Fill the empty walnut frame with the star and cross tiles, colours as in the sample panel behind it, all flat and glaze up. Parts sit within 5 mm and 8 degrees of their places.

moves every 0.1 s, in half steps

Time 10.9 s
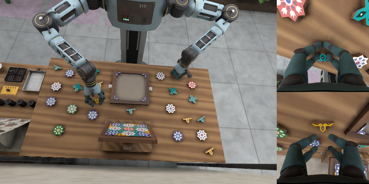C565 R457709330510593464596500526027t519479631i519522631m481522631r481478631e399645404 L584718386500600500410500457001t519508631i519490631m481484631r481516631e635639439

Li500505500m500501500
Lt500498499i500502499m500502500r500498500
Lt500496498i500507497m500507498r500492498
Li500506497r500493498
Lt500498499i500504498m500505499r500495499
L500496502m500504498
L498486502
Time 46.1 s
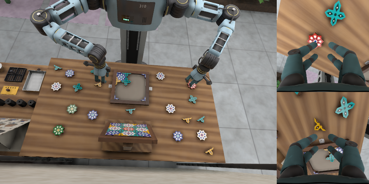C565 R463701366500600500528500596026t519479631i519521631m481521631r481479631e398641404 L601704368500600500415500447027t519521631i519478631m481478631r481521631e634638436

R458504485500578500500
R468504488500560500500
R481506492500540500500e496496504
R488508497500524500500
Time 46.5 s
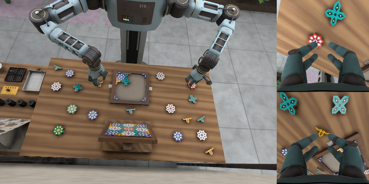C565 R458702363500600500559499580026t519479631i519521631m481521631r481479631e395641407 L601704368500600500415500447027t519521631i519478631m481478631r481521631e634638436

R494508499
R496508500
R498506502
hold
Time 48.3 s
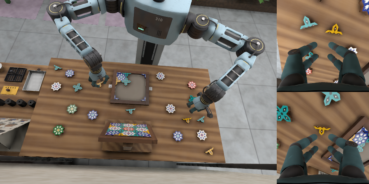C565 R460704360500600500583500556026t519479631i519521631m481521631r481479631e414641421 L598704320500600500403500476027t519521631i519478631m481478631r481521631e650638375

B522538449
B516528463
B509516479
hold
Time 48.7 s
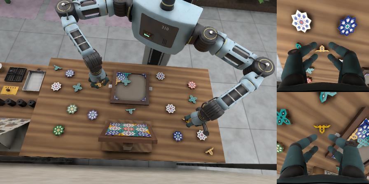C565 R460704358500600500589500546026t519479631i519521631m481521631r481479631e421641425 L592705302500600501401500487027t519521631i519478631m481478631r481521631e650637351

hold
hold
hold
hold
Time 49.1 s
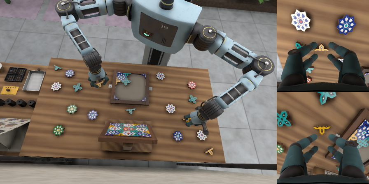C565 R459704359500600500589500546026t519479631i519521631m481521631r481479631e421641425 L592704303500600500401500487027t519521631i519478631m481478631r481521631e650638351

hold
hold
hold
hold
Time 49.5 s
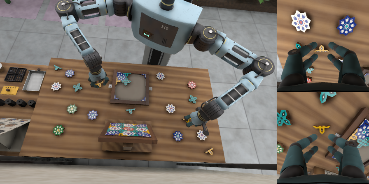C565 R459704359500600500589500546026t519479631i519521631m481521631r481479631e421641425 L592704303500600500401500487027t519521631i519478631m481478631r481521631e650638351

hold
hold
R500516500 L502512504
R498532500500498500500 L505522505500498500500
R498540500 L507530505
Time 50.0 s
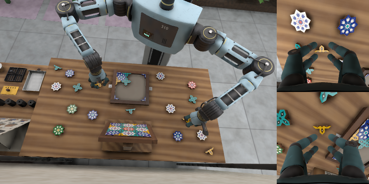C565 R459707358500600500589500546026t519479631i519521631m481521631r481479631e421642424 L592706303500600500401500487027t519521631i519478631m481478631r481521631e650638351

R500540498 L507530505
R500536500 L504522504
R500536502
R500532502 L500502502
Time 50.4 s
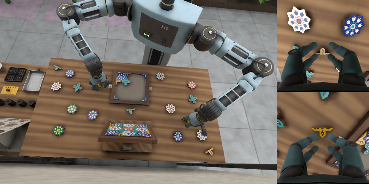C565 R459713358500600501588499547026t519479631i519521631m481521631r481479631e422645424 L593710303500600501401500486027t519521631i519478631m481478631r481521631e650638351

R500530502t500506500i500496500m500496500r500505500
R500522502
R498514502t500506500i500496500m500496500
R498508502t500506500i500496500m500496500r500505500
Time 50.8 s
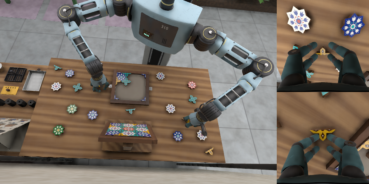C565 R459718358500600500588499547017t519484631i519518631m481518631r481483631e422646423 L593710304500600500401500486027t519521631i519478631m481478631r481521631e650638352

Rt500506500i500496500m500496500r500505500
R500502502t500501499i500501500m500496500r500505500
Rm500496500r500505500
Rt500499499m500496500r500505500
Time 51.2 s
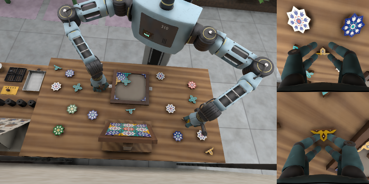C565 R459718358500600500588500547016t519486631i519518631m481513631r481488631e422646423 L593710304500600500401500486027t519521631i519478631m481478631r481521631e650638352

Ri500499500m500496500r500505500
Rm500496500r500505500
Ri500499500m500496500r500505500
Rm500496500
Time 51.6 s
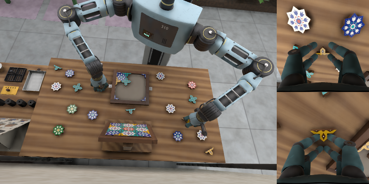C565 R459718358500600500588500547016t519486631i519518631m481509631r481494631e422647423 L593710304500600500401500486027t519521631i519478631m481478631r481521631e650638352

Ri500498500m500499500r500501500
Rt500504499i500492498m500494497r500507497
R500498502t500508497i500486495m500488494r500513493
R500486502t500510496i500484493m500485492r500515491
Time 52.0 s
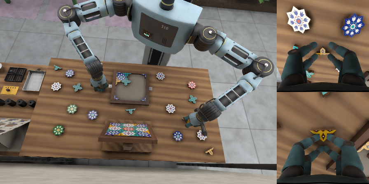C565 R459718358500600500588499547013t519487630i519516631m481507630r481496631e422647423 L593710304500600500401500486027t519521631i519478631m481478631r481521631e650638352

R500472502500498500500t500510496
R504458502500490500500t500510496i500485494m500485493r500515492
R512452499500476500500
R524456495498452500500
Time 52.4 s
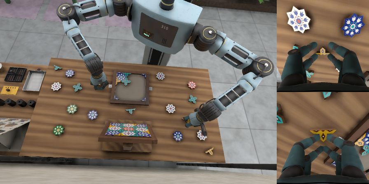C565 R460711358500600500584500554012t519487630i519515631m481507630r481496630e422644423 L593710304500600500401500486027t519521631i519478631m481478631r481521631e650638352

R537468492500430500500
R547480488500408500500e510488465
R555490486500394500500
R559496485500386500500
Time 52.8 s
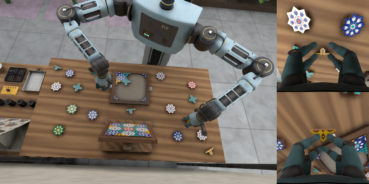C565 R469708355500600500542500591012t519487630i519515631m481507630r481496630e424643418 L593710303500600500401500486027t519521631i519478631m481478631r481521631e650638351

R559498485500384500500
R559500487500382498500
R559500487500382498500
R559500487498382498500
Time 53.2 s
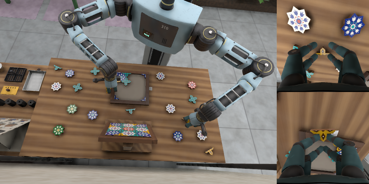C565 R479708353500600501472499596012t519487630i519515631m481507630r481496630e427643409 L593710304500600500401500486027t519521631i519478631m481478631r481521631e650638351

R559498485498382498500e529494452
R559498485498382498500e531492452
R559498485498384500500
R555500488498390500500
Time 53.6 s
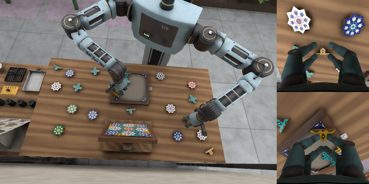C565 R490708349500600500416500554012t519487630i519515631m481507630r481496630e433642401 L593710303500600500401500486027t519521631i519478631m481478631r481521631e650638352

R549502490500400500500
R540504493500420498500
R530504495500438498500
R520506498498460498500
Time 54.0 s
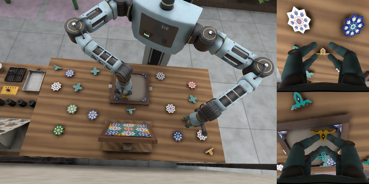C565 R496709348500600501400500510012t519487630i519515631m481507630r481496630e437642396 L593710303500600500401500486027t519521631i519478631m481478631r481521631e650638352

R510508499498476500500
R504510502
R500510502
hold
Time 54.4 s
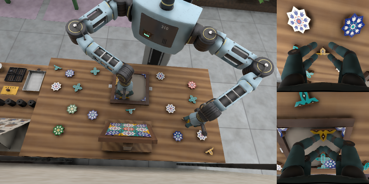C565 R497711347500600500400500503012t519487630i519515631m481507630r481496630e438643395 L593710303500600500401500486027t519521631i519478631m481478631r481521631e650638352

R500504502
hold
hold
hold
R500502502 L498516502500498500500
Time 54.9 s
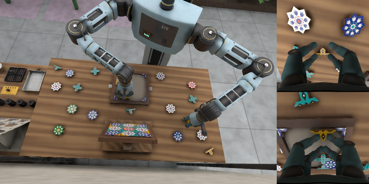C565 R498711347500600500400500503012t519487630i519515631m481507630r481496630e438643394 L593710303500600500401500486027t519521631i519478631m481478631r481521631e650638352

R500508502500502500500 L498532502
R500514502 L500540504
R500518502 L500534504t500494500i500505500m500505500r500494500
R500518504 L500524504
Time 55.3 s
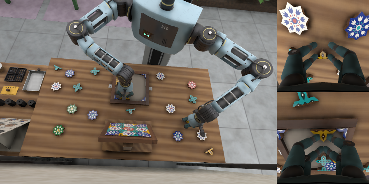C565 R498713347500600500400500504012t519487630i519515631m481507630r481496630e439644394 L593716304500600501401500486026t519520631i519479631m481479631r481520631e650639350

R500516504 L498514502t500494500m500505500
R500514504 L498506502t500494500i500505500m500505500r500494500
R498510502 L498502502t500494500i500505500m500505500r500494500
R498506502 Lt500494500m500501500r500499500
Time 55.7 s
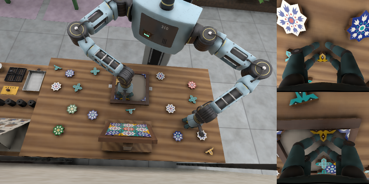C565 R498716347500600500400500504012t519487630i519515631m481507630r481496630e439646394 L593718304500600501401500486011t519512631i519485631m481484632r481515632e649640350

Rt500508497i500489496m500489495r500511494 Lt500494499i500505500
Rt500503499i500496499m500496498r500504498 L500500502t500494499i500505500m500500499
R500498502t500499500i500501500m500501500r500499500 Lt500495500
R500496502t500497500i500503500m500503500r500497500 Li500505500
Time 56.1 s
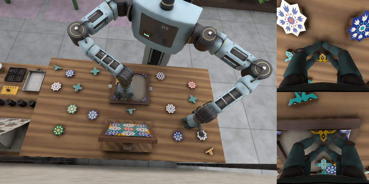C565 R498717347500600500400500504014t519486630i519517631m481508631r481495631e439646394 L593719304500600501401500486000t519505631i519490631m481483631r481515632e649640350

R500492502t500495500i500505500m500505500r500495500 Li500505500
R500482502t500492500i500508500m500511500r500486500 Li500505500
R496470502500502500500i500506500 Lt500496498i500504498m500505499r500494498
R487458506500512500500t500497500i500502500m500509500r500489500 Lt500492496i500510494m500511496r500488495
